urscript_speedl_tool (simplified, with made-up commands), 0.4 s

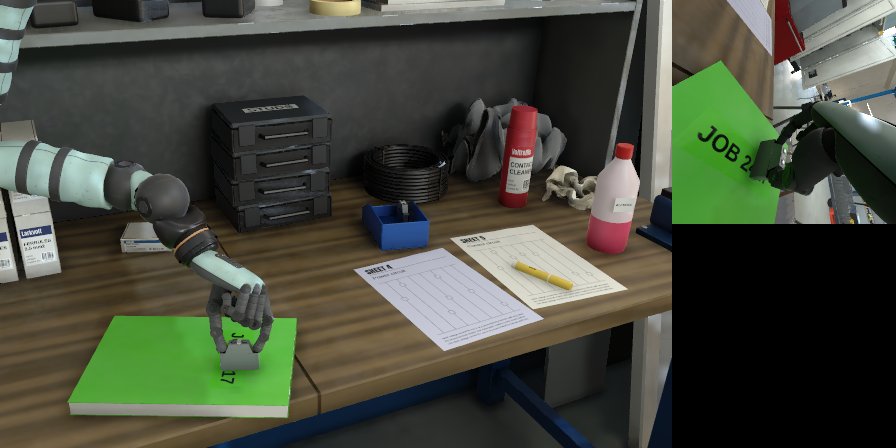R -130 575 818, 1 88 -47, 99 -7 -10, 23, tips 14 20 124, 23 71 125, 5 45 63, -12 42 56, -28 39 51. Base. Camera 641, 1 42 91, 100 -1 0

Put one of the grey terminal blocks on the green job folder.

speedl(in_tool([0.000, 0.000, 0.000, 0.00, 0.00, 0.00]), a=5)
rq_move(184)
set_thumb([-0.003, -0.047, 0.007])
set_index([0.002, 0.045, 0.009])
set_middle([0.000, -0.003, 0.018])
set_ring([0.000, -0.004, 0.017])
set_little([0.000, -0.005, 0.017])
set_base([0.000, 0.000, 0.000])
